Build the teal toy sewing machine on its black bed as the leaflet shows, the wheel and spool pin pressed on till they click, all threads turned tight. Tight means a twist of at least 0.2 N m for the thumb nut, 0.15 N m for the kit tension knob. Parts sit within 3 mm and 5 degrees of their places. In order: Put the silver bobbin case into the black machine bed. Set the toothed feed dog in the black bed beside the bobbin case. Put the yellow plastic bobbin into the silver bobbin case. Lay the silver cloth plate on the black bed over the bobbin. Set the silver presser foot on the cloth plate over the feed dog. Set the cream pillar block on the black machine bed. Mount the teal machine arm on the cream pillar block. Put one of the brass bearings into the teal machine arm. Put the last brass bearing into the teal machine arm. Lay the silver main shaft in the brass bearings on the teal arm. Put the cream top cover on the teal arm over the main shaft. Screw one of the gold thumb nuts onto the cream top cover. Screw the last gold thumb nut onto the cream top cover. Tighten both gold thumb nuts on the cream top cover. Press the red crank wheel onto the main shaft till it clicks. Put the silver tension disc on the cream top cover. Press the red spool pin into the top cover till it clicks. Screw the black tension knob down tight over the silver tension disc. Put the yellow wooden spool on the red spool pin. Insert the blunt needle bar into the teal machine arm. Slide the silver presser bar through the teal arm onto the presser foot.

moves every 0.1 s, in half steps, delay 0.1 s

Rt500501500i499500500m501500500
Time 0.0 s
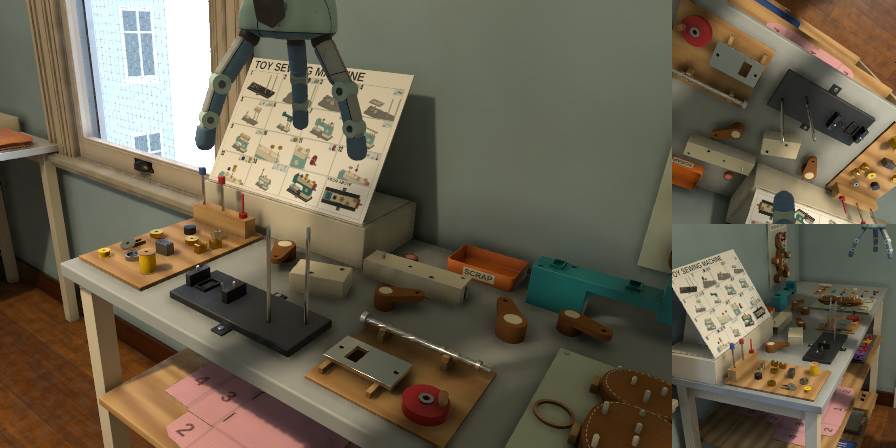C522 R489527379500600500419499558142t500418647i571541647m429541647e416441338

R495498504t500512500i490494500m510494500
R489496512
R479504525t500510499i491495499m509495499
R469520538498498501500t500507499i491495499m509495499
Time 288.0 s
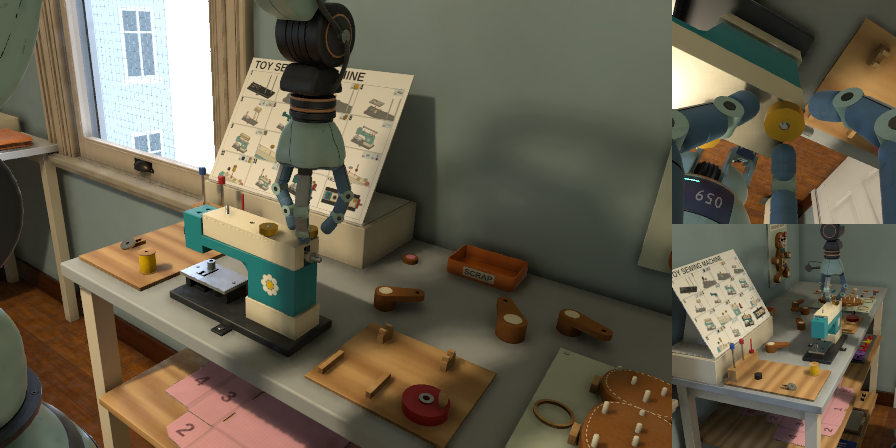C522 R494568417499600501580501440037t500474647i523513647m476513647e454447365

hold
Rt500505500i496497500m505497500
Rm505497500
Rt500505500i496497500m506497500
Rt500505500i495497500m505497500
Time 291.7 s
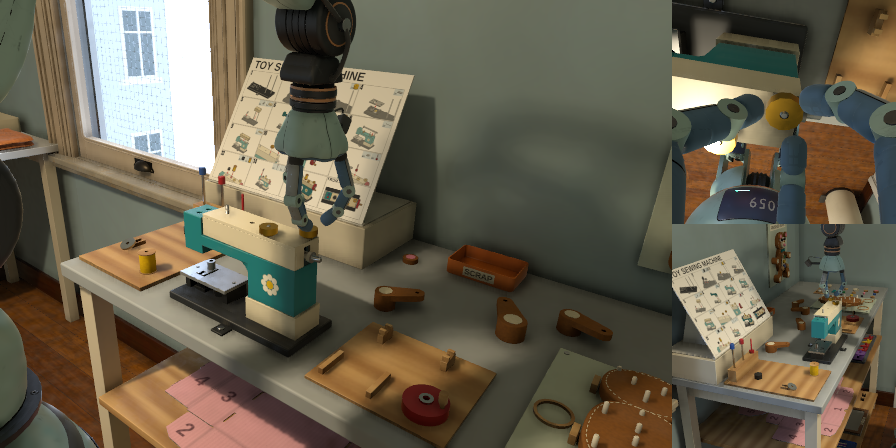C522 R494564417499600501554502416030t500477646i523507646m485515645e452446363

R500496500t500498500i499504500m495499501
hold
Rm498499500
hold
R500500500500510500500
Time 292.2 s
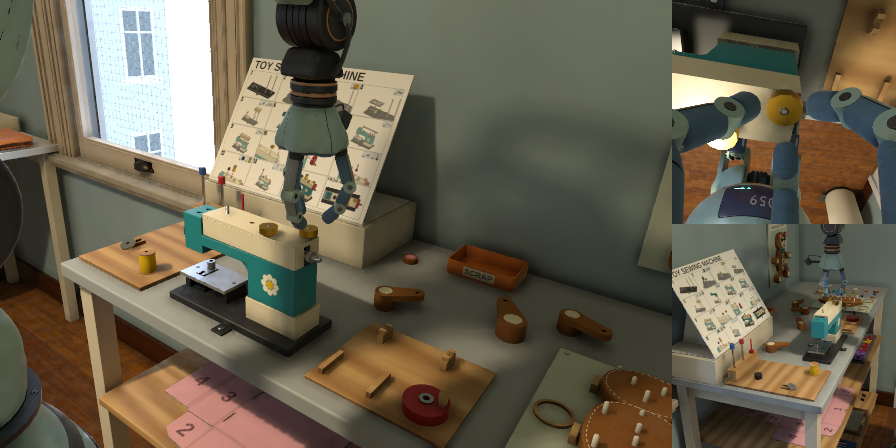C522 R494563417499600501554502416035t500474646i522512646m478513646e452446363

R500500500500528500500
R500500500500552500500
R499500498497574500500
R499500498497586500500
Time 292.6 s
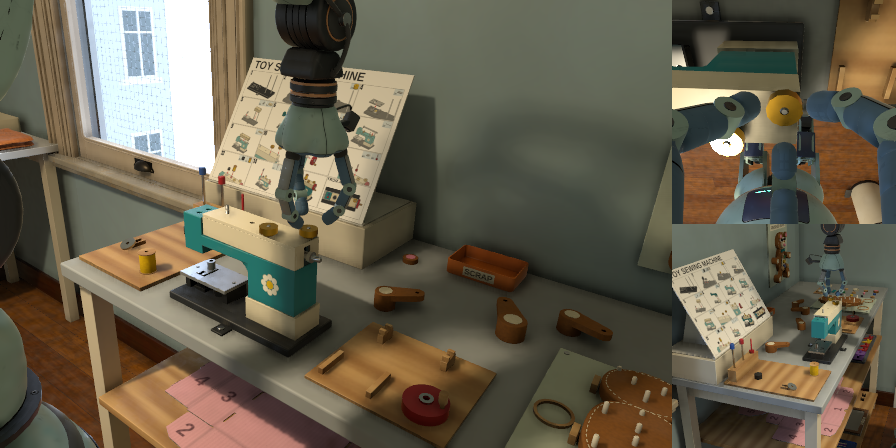C522 R494563417499600501528501404035t500474646i522512646m478513646e452446363

R500502500500588500500
R498502501500576500500
R500500500500558500500
R500500500500534500500
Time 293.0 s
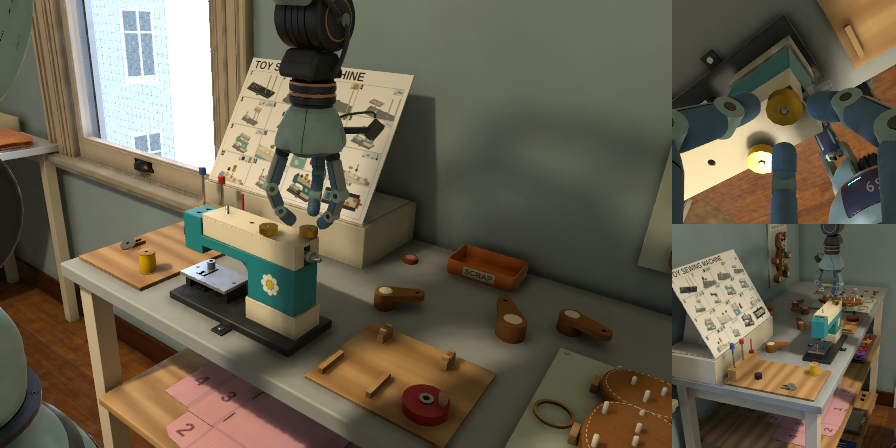C522 R493563417499600500469500405035t500474646i522512646m478513646e452446363

R500500500500514500500
hold
hold
R500508500
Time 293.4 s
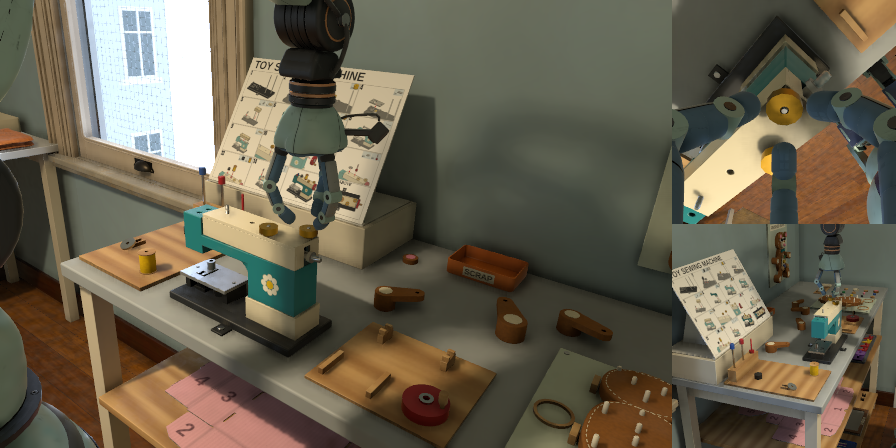C522 R494563417499600501459500409035t500474646i522512646m478513646e452446363

R500518500
R500522500
R500520500
hold
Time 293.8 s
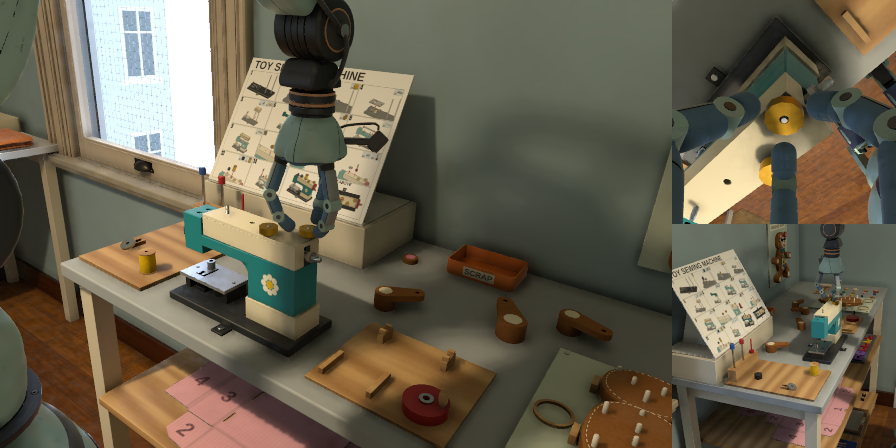C522 R493567417499600500460500409035t500474646i522512646m478513646e453447365

hold
R500500500
hold
Rt500504500i496498500m504498500
hold
Ri496498500m504498500
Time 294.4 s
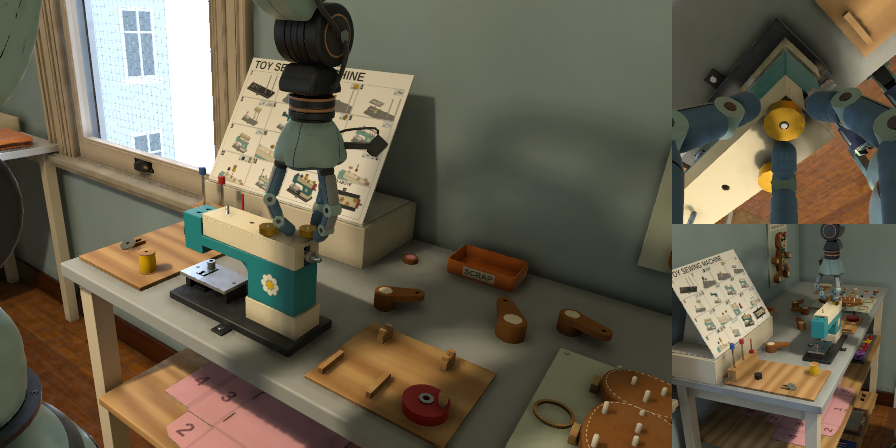C522 R493568417499600500460500408031t500476646i520512646m479512646e453447365

Rt500504500i496498500m504498500
Ri496498500m504498500
Rt500504500i500501500m503498500
Rt500505498i492495496m507495496
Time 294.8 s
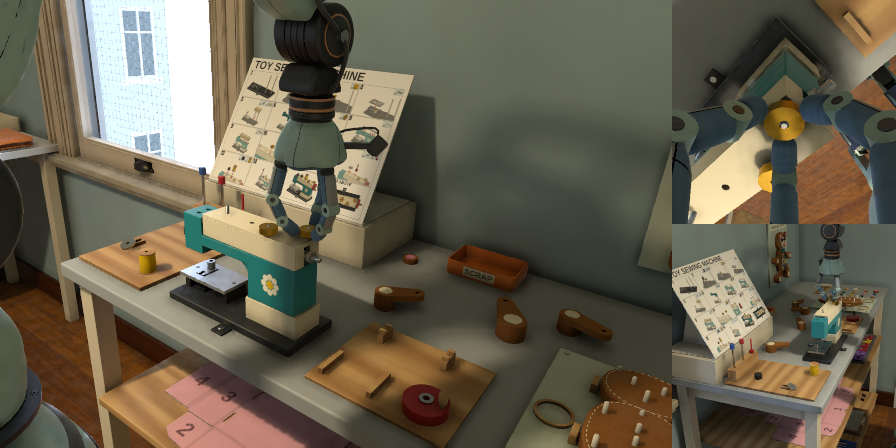C522 R494567417499600501460500408024t500480647i518510647m484510647e453447365

Rt500517491i477487485m521487486
Rt500521488i472484481m526485481
hold
R498500501m526485482
Rt500520489i473486482
Rt500521488i471485480m528484480
R499500498500492500500t500524485i468483476m531482476
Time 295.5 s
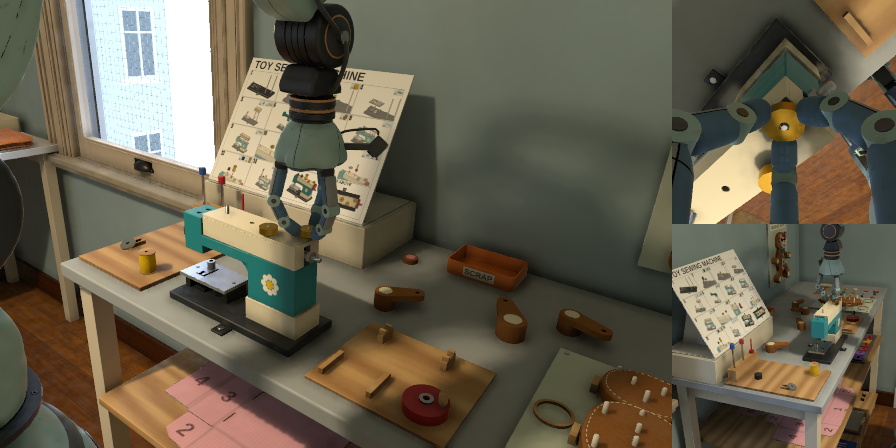C522 R494568417499600500460500409019t500482645i516508645m485509645e453447365

R496500495500484500500t500527483i465481472m534480472
R496500495500476500500t500528481i465481470m535480469
R497500497498470501500
R497500497498466501500i467480471m537482469
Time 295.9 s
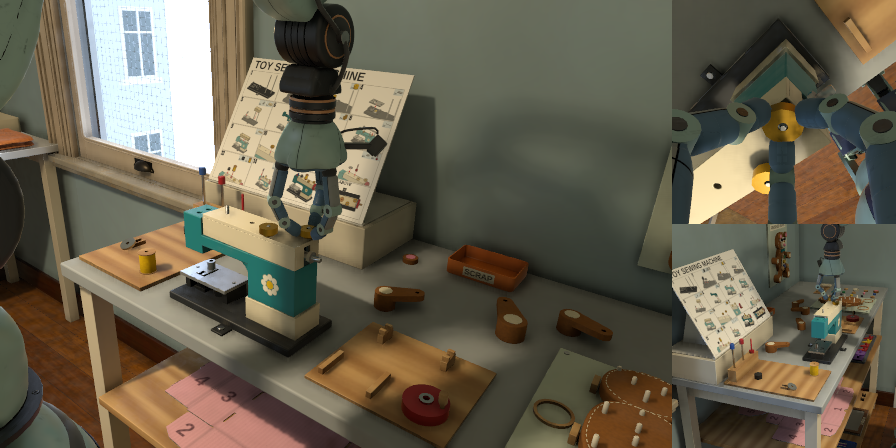C522 R494568417499600501472500404019t500482645i513509645m483507645e454447365

R496500495500468500500
R496500495500480500500i468478472m538485470
hold
Ri468476471m537487472
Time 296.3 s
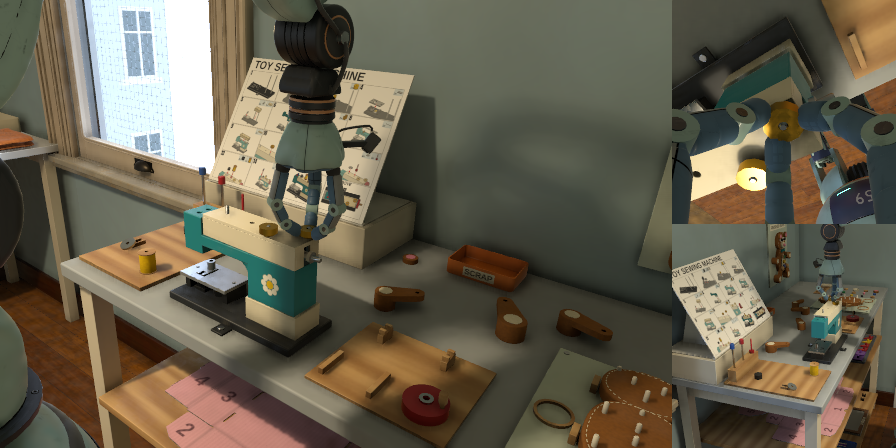C522 R493568417499600500489500401018t500482645i513511645m484504645e453447365

hold
R499500496500498500500m538488472
R500500497500490500500
R500500497500482500500i469475471m538489472
R500500497500478500500
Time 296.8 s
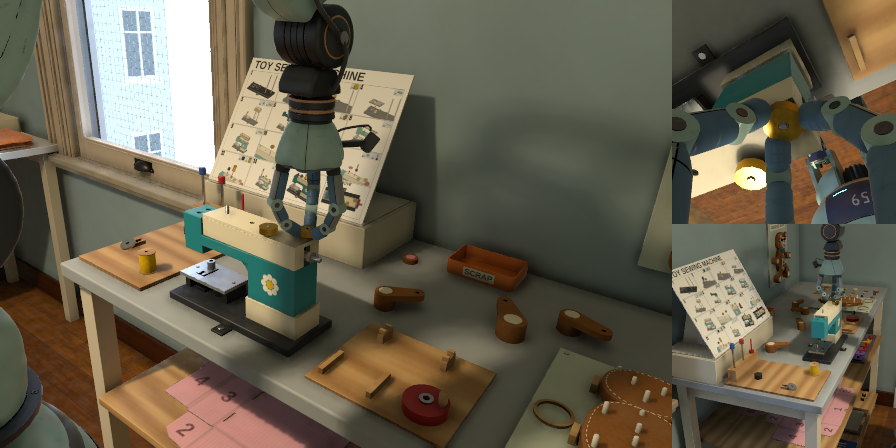C522 R493568417499600500494500400018t500482645i513511645m484504645e453447365

R502500496500478500500i469473470m539490471
R502500496500486500500
Ri471471470m539493471
hold
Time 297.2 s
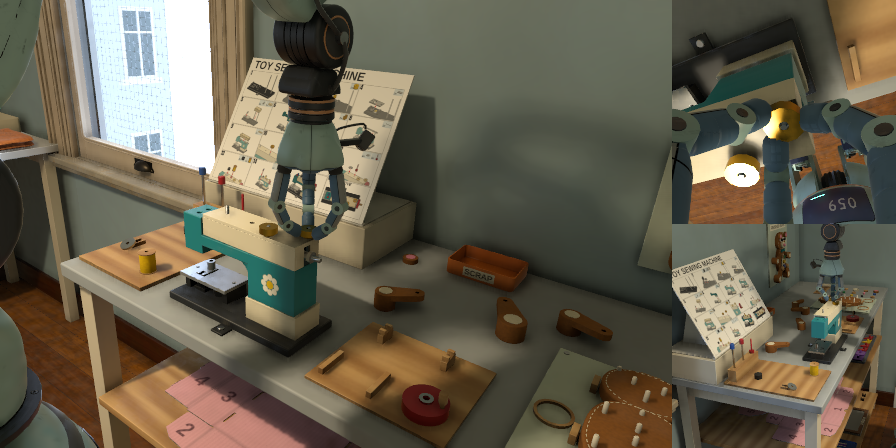C522 R493568417500600501506501400018t500483645i512512645m484503644e453447365

R502500496498498501500t499528482i471470470m540494472
hold
R502500496500498500500t499528482i471469469m540495472
hold
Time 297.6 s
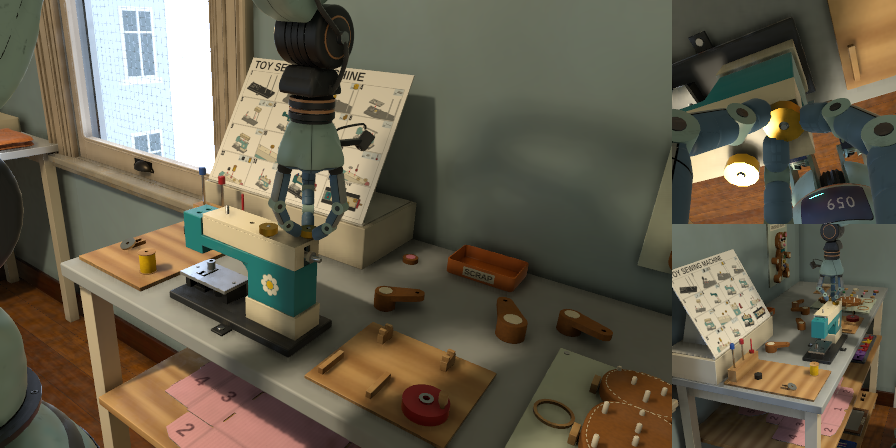C522 R493568417499600500506500400018t500483645i513512645m484503644e454447365

hold
R502500496500488500500t499528482i472468469m541497472
R502500496500478500500
R502500496500476500500
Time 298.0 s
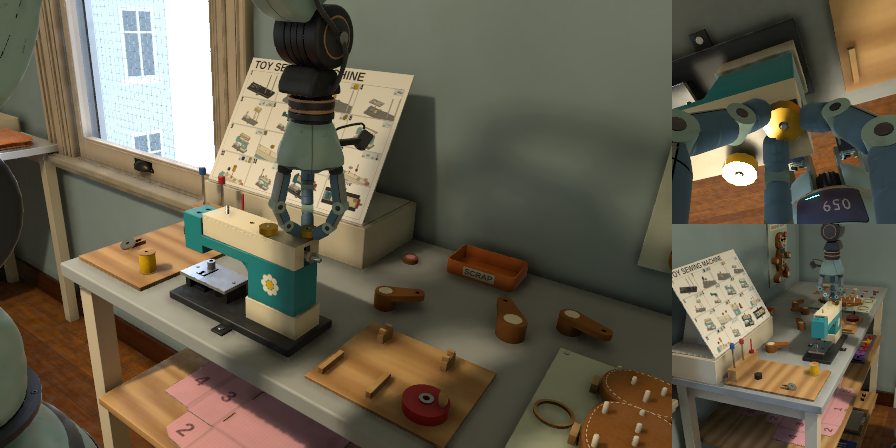C522 R493568417499600500513501401018t500483645i513512645m484503644e453447365

R503500497500476500500t499528482i473466469m541499472
R503500497500482500500
Rt499528482i474464469m541501473
Rt499528482i475464468
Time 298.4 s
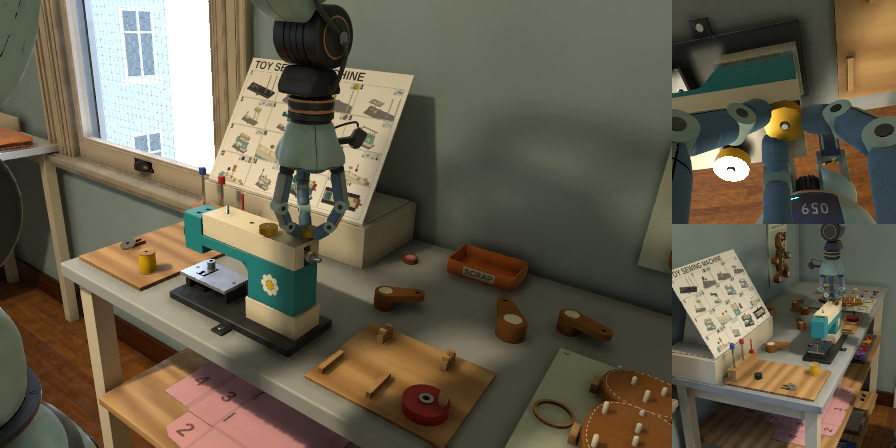C522 R493568417499600501523501403018t500483645i512513645m484502644e453447365

Rt499528482i475463468m542502473
Rt498528482m542503473
R505498496500488500500t498528482i475462468m542504473
R505498496500478500500t498528482
R505500496500472500500t498528482i476461467
R505500496500474500500t498528482
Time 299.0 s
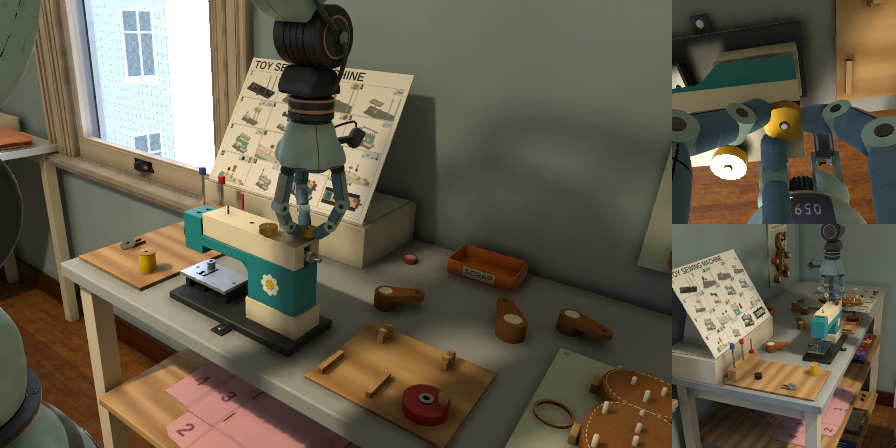C522 R493568417499600501531501405018t500482645i512513645m484501644e453447365

R503498497500482500500t498529481
Rt498529481
Rt498528482
Rt498528482
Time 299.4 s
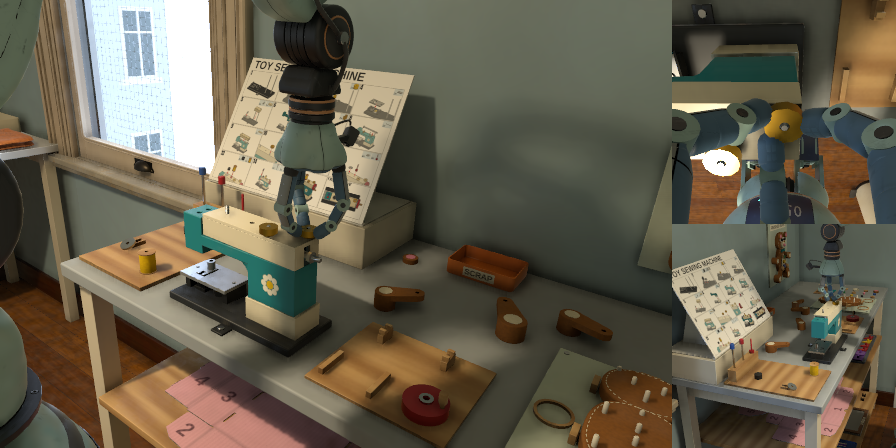C522 R493568417499600501539501408018t500483645i510514644m483499644e453447365

Rt498522487i476467472m537500477
R503498497497506500500t499508496i493487494m513498494
R502498499497518500500t500499500i501500500m499500500
R500496500500520500500t500497500i503502500m498502500
R500496503500518500500t500497500i504502500m497503500
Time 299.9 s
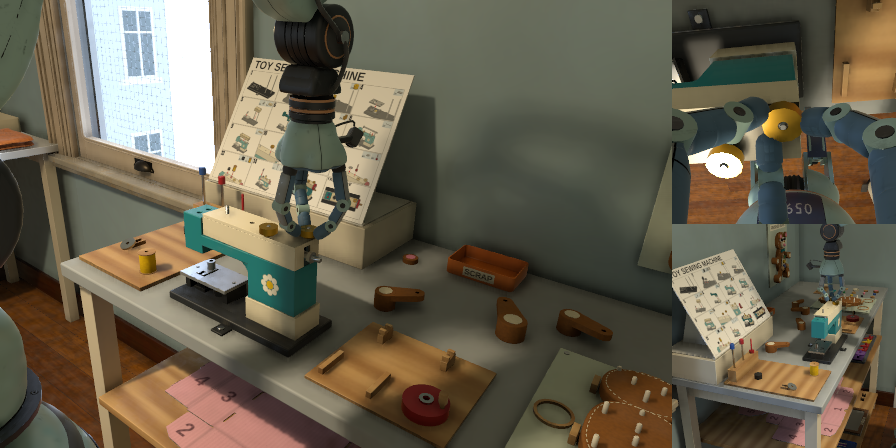C522 R494568417499600500528500404023t500480645i512515645m481499644e453447365

R500498503500516500500
R500500500500518500500i502501500m499502500
R500500500500542500500i503500501m498504501
R500500500500566500500t500498501i505499501m498507502
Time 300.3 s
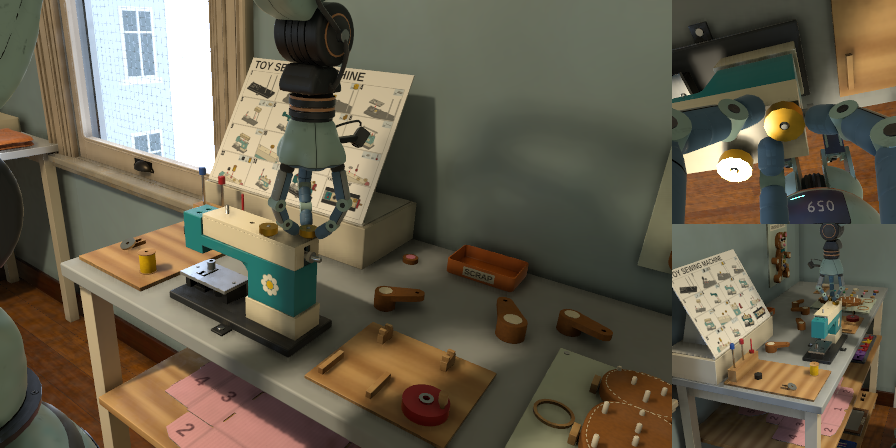C522 R494567417500600500509500400028t500478645i515516645m479502644e453447365

R500500500500578500500t500497501i506498501m499508502
R500500500500576500500t500497501i505498501m499507501
R500500500500550500500i504498501m500505501
hold
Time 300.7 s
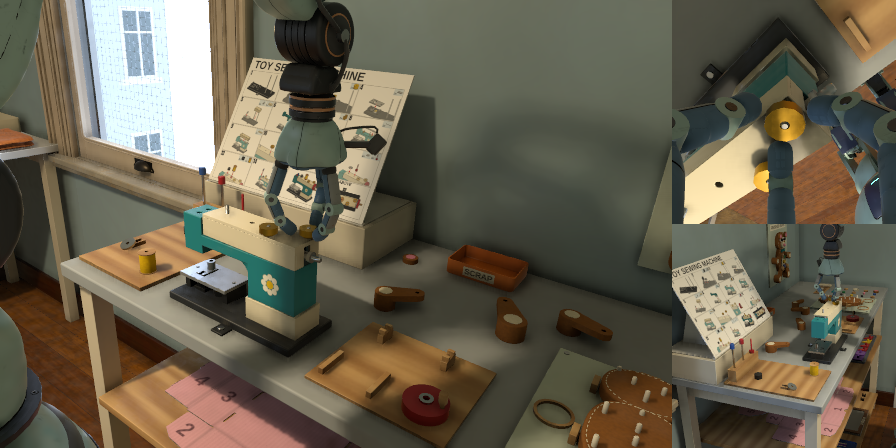C522 R494567417499600500460500408034t500475646i521514646m478511646e453447365

hold
hold
R499502498t500504501i496497500m505498500
hold
R500502500t500505500i496497500m505497500
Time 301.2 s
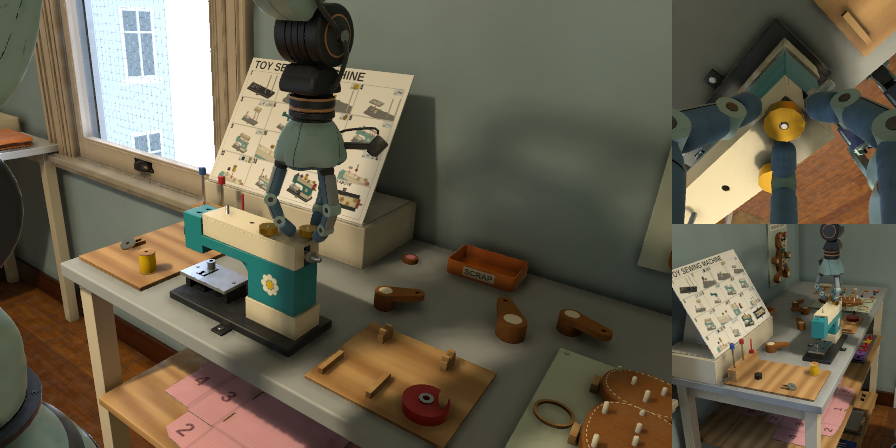C522 R493568417499600500459500409029t500477647i519511647m481511647e453447365

R500502500t500506500i496497500m504497500
R500502500t500506498i493496497m507496497
Rt500516492i480489488m520489488
R497502497500492500500t500525485i470483478m529483478
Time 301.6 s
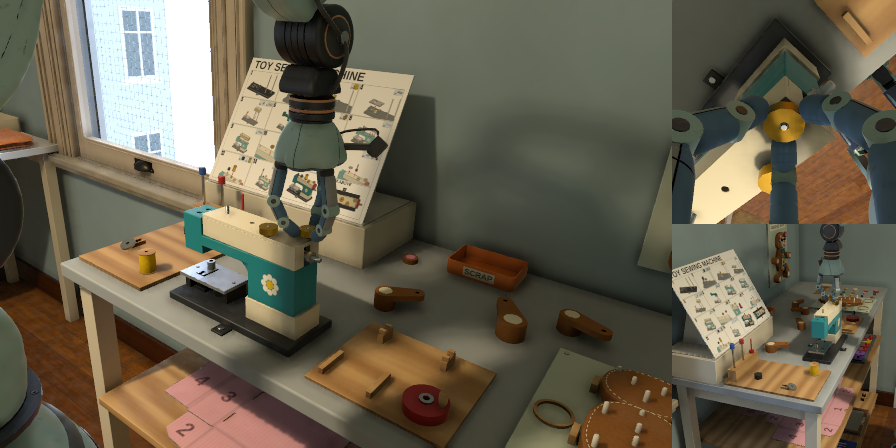C522 R494568417499600500460500409021t500482646i516509646m485509646e454448365

R496502495500484500500t500522488i473485482m526485482
R498500494500476500500t500523486i472485480m528484479
R496500495500470500500t500526484i470484477m532483476
R496500495500468500500t500527483i470483477m533484475
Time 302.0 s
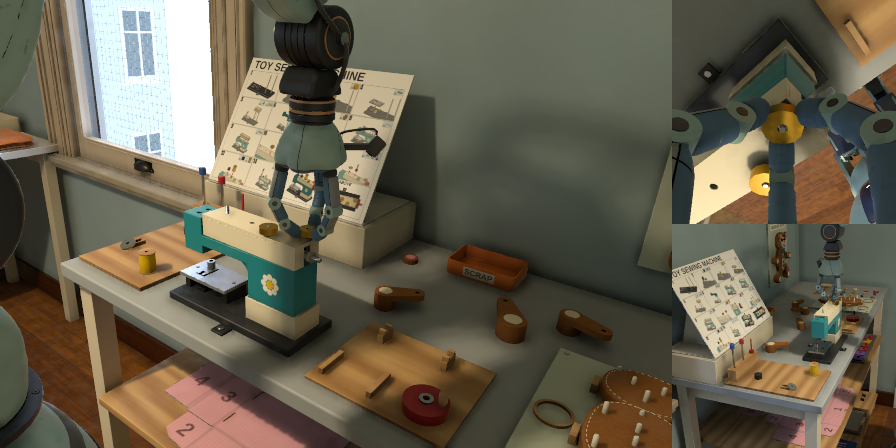C522 R494568416500600500475500403019t500482646i514509645m484507645e453447365

R496500495498468501500t500528482i470482475m534484473
R496500495498480501500i470480475m535485473
Rt500529482m536485473
R498498494500498500500t500530480i468477471m537485471
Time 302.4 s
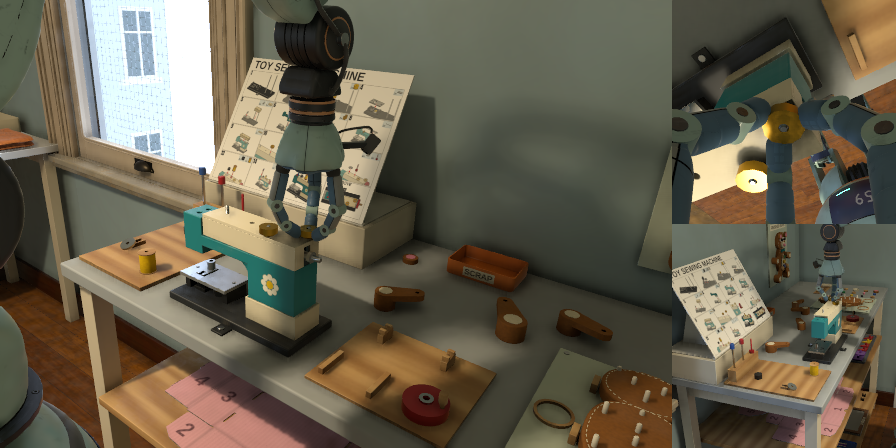C522 R493568417499600500489500401018t500482646i514510645m485505645e454448365

Rt500531480i467477470
R499498496500498500500m536486472
R500498494500490500500
R500498494500482500500
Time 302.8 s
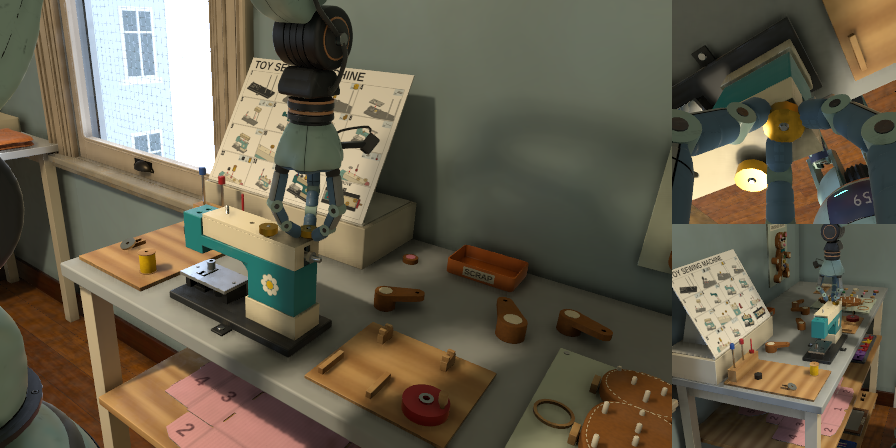C522 R493568417500600501493501400018t500482646i514510645m485504645e453447365

R502498496498478501500t500530480i468476471m537488472
R502498496498478501500
R502498496500486500500i470474472m537490473
hold
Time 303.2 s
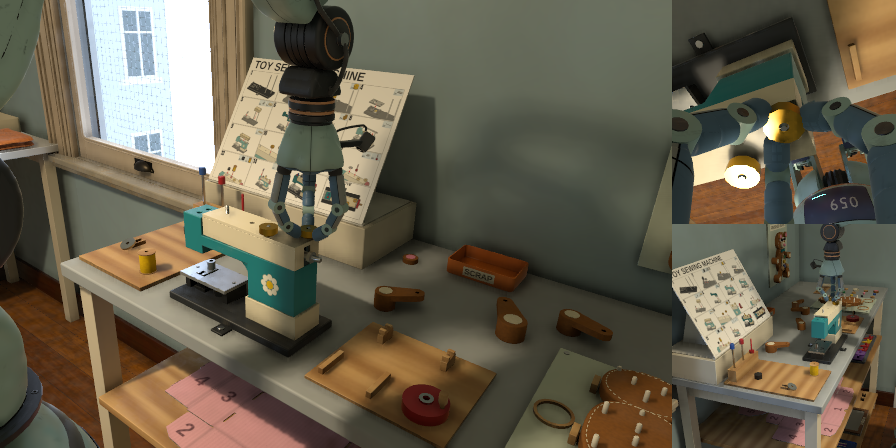C522 R493568417499600500506500400018t500483645i513511645m484503645e454448365

R500498494i470472470m539491471
hold
hold
R502498496500488500500t500530480i470471469m539492471
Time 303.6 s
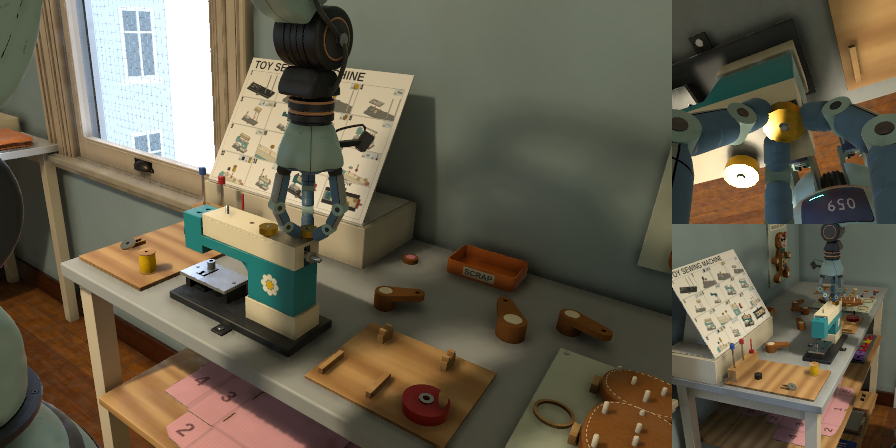C522 R493568416499600501506501400018t500482645i514511645m485503644e454447365

R502498496500478500500
R502498496500476500500t499530480i470470469m539493472
R502498496500478500500t499530480i470469468m540495472
R503498495498484501500
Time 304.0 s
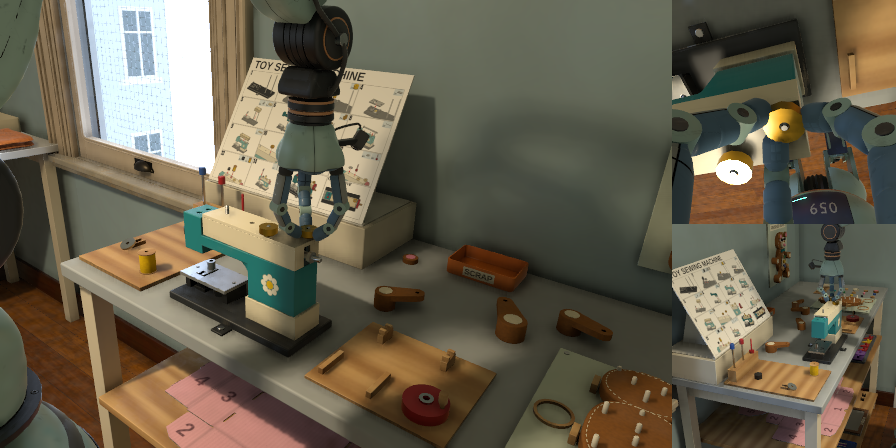C522 R493568417499600501521501402018t500483645i513512645m485502644e453447365

Rt499530480i472468469m540497473
hold
Rt499530480i473466469m540498473
R502498496499496498500t499529481m540499474
R503498495499488498500
